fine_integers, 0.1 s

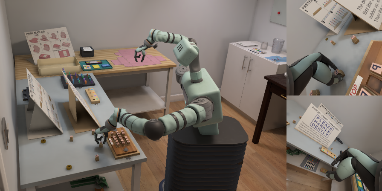R 398 -400 303, 0 0 -100, 100 0 0, 10, tips 13 23 104, 13 55 105, 5 36 62. L 616 167 30, 0 0 -100, -100 -1 0, 9, tips 13 -24 105, 13 -55 106, 5 -36 62. Base. Camera 504 1485 970, -7 -89 -44, -100 5 5
39800,-39981,30347,22206,22163,-1,1032,1313,2291,10429,1253,5541,10529,536,3625,6227,61596,16650,2980,22355,-22041,-62,922,1287,-2369,10453,1326,-5494,10585,529,-3608,6211,0,0,0

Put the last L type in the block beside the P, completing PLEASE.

39797,-39981,30343,22203,22161,2,1072,1314,2275,10431,1239,5514,10525,529,3641,6187,61600,16668,2981,22363,-22034,-58,331,1287,-2869,10453,1326,-4794,10585,527,-3613,6228,-8,-1,-1
